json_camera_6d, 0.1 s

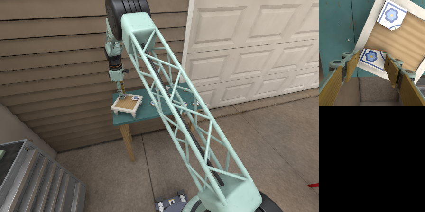R -305 -98 1087, 0 72 69, 9 69 -72, 64. Camera 800, 0 -72 -69
{"arm": {"position": [-0.305, -0.098, 1.087], "rotation": [0.996, -0.059, 0.065, 0.088, 0.688, -0.720], "gripper": 0.064}}

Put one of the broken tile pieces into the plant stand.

{"arm": {"position": [-0.305, -0.095, 1.090], "rotation": [0.996, -0.059, 0.066, 0.088, 0.689, -0.720], "gripper": 0.054}}
